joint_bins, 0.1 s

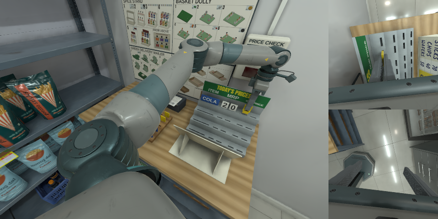R joints -14 130 20 119 -55 74 -144, 457 -392 350, 0 0 -100, 0 -100 0, 128. L joints 100 31 -103 66 -79 86 -32, 753 270 207, 0 0 -100, -91 -42 0, 5. Torso joints 765. Base. Head 57 41. Camera 102 70 639, 41 64 -65, 84 -54 0

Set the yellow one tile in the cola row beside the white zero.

128 128 128 128 128 128 128 255 128 128 128 128 128 128 128 0 128 128 128 128 128 128
